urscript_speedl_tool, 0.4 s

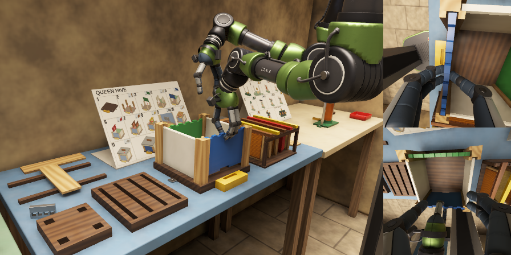R 66 169 1003, 2 98 -18, 69 12 72, 75, tips 0 -46 145, 12 45 147, -12 45 147. L 119 291 891, 6 100 -8, -67 10 73, 4, tips 0 11 145, 12 -11 147, -12 -11 147. Base. Camera 455, 1 29 96, 100 -3 0

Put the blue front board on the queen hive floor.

speedl(in_tool([0.000, 0.000, 0.000, 0.00, 0.00, 0.00]), a=5) # right
rq_move(102) # right
set_thumb([0.000, 0.000, 0.000]) # right
set_index([0.000, 0.000, 0.000]) # right
set_middle([0.000, 0.000, 0.000]) # right
speedl(in_tool([0.001, 0.002, 0.022, 0.00, 0.00, 0.00]), a=5) # left
rq_move(255) # left
set_thumb([0.000, 0.002, 0.003]) # left
set_index([0.000, 0.000, 0.000]) # left
set_middle([0.000, 0.000, 0.000]) # left
set_base([0.000, 0.000, 0.000])
